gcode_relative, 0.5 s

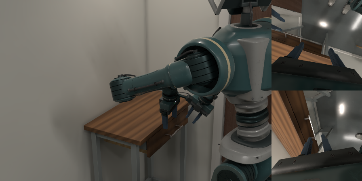R 393 -225 816, 50 10 -86, -84 -18 -51, 32. L 378 -37 878, 12 -16 -98, -21 96 -18, 84. Base. Camera -540 1121 1590, 65 -67 -36, -72 -69 -3

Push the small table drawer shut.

M2
